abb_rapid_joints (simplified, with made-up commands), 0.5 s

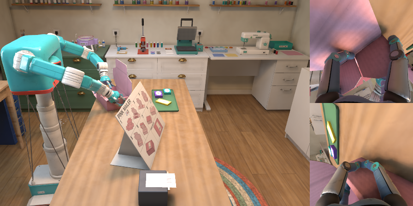R joints 73 45 -99 100 19 -41 -45, 523 -126 37, 67 30 -68, -72 47 -51, 13, tips 0 -7 123, 6 0 122, 0 19 122, -21 0 123. L joints 47 46 -66 105 -108 42 86, 404 73 31, 18 -65 -74, 92 38 -12, 126, tips 0 79 120, 29 0 121, 0 -93 112, -85 0 117. Torso joints 502. Base. Camera 565 -1668 773, 10 90 -43, 99 -10 1
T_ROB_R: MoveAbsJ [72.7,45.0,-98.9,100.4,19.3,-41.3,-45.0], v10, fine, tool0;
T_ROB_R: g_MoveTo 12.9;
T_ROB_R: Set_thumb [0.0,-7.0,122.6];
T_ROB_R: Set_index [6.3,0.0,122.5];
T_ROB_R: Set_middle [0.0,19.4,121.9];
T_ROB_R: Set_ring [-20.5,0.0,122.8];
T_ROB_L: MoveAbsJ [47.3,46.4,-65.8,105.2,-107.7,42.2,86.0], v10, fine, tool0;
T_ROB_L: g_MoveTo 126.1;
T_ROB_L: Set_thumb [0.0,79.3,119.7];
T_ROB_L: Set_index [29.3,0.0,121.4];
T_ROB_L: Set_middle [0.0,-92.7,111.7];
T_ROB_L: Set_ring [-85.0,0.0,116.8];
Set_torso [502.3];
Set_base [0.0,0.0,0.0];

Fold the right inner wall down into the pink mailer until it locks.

T_ROB_R: MoveAbsJ [70.3,43.7,-99.1,97.0,17.2,-39.7,-44.6], v40, fine, tool0;
T_ROB_R: g_MoveTo 0.0;
T_ROB_R: Set_thumb [0.0,-2.2,119.9];
T_ROB_R: Set_index [0.3,0.0,119.5];
T_ROB_R: Set_middle [0.0,15.4,120.9];
T_ROB_R: Set_ring [-15.5,0.0,120.8];
T_ROB_L: MoveAbsJ [47.0,45.4,-66.0,103.5,-106.3,41.5,85.4], v20, fine, tool0;
T_ROB_L: Set_thumb [0.0,72.8,122.8];
T_ROB_L: Set_index [50.4,0.0,123.7];
T_ROB_L: Set_middle [0.0,-87.7,115.9];
T_ROB_L: Set_ring [-84.9,0.0,116.9];
Set_torso [501.4];
Set_base [-0.1,0.0,0.0];
